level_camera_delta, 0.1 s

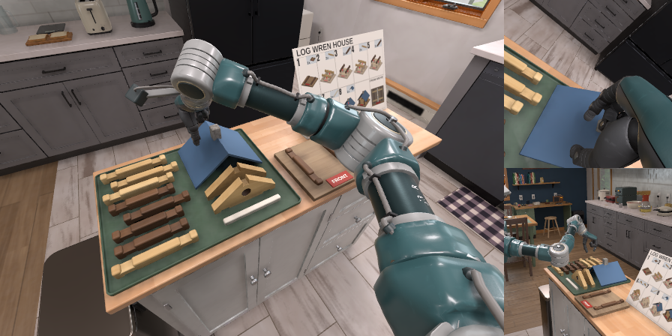R -147 356 452, 0 100 0, -44 0 90, 21, tips 15 22 124, 15 71 125, 6 44 74, -10 41 66, -21 39 60. Base. Head -18 46. Camera 1449, 0 73 69, 100 0 0

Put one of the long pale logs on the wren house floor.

R447515509501498500500t500500500i500500500m500500500r500500499l500500500 B500500500 E500500
